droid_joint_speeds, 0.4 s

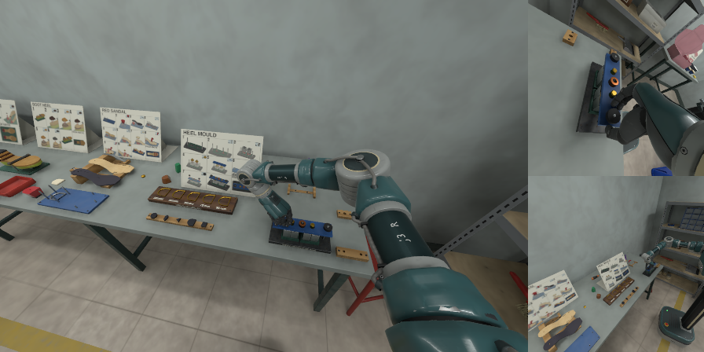R joints 88 14 -113 72 -84 104 2, 531 -91 103, 1 0 -100, -57 -82 -1, 40, tips 15 19 124, 24 74 125, 7 74 125, -10 40 66, -21 39 60. Torso joints 737. Base. Camera 139 -8 667, 75 -5 -66, -7 -100 0

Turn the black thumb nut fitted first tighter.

[-0.01, 0.00, 0.02, -0.04, 0.03, 0.01, 0.04, 0.67, 0.002, 0.010, 0.000, 0.000, -0.013, 0.000, 0.000, -0.011, 0.000, 0.000, 0.000, 0.000, 0.000, 0.000, 0.000, 0.000, 0.000, 0.000, 0.000]
